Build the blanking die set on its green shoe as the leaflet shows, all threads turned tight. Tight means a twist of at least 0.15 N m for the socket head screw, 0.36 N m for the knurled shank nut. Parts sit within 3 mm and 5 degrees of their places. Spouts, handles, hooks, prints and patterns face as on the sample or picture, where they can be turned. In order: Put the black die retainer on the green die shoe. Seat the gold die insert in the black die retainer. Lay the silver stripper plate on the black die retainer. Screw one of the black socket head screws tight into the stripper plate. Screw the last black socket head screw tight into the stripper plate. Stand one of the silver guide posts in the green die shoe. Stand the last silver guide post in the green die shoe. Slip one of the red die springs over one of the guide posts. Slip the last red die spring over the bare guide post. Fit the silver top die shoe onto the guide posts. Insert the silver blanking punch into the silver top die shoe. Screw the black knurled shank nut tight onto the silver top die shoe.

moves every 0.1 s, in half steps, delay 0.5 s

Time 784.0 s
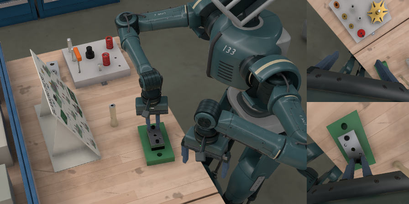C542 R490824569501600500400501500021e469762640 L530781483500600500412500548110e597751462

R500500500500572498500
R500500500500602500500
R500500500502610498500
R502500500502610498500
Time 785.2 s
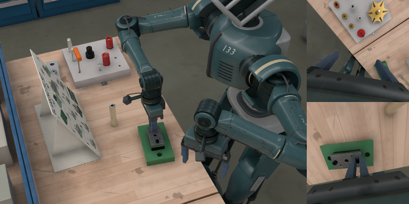C542 R489824569500600500480500598011e469765641 L530781483500600500412500548110e597751462

R502500498502610496500
R502500498502610496500
R502500498502612496500
R502500498502612496500
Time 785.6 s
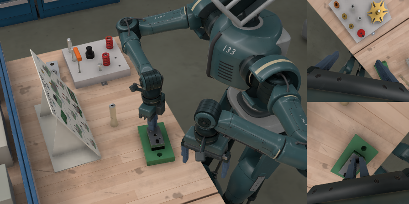C542 R489824569499600499557501582011e470768641 L530781483500600500412500548110e597751462

R502498498502610496500
R502498498500610496500
R500498496500610498500
R500498498500610498500
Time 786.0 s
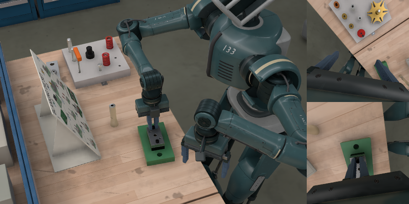C542 R489824569499600500599501514011e470770642 L530781483500600500412500548110e598750462

R500498498500610498500
R500498498500610498500
R500498498500612498500
R500498498500612498500
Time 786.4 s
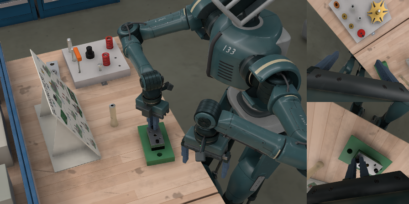C542 R490824569500600500578500437011e471774641 L530781483500600500412500548110e598750462

R500498498500610498500
R500498498500610498500
R500498498502610498500
R500498498502582498500
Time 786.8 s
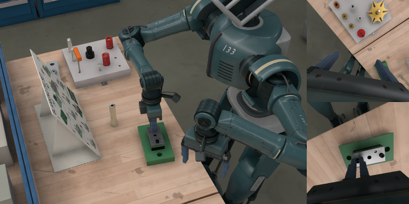C542 R490824569500600500508500400011e472778641 L530781483500600500412500548110e598750462

R500498498500538498500
hold
hold
R500498498500500498510
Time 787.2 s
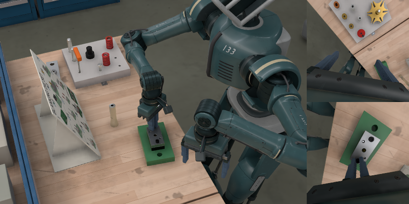C542 R490824569500600500425500434011e474783641 L530781483500600500412500548110e598750462

hold
hold
hold
R500500502500488500500
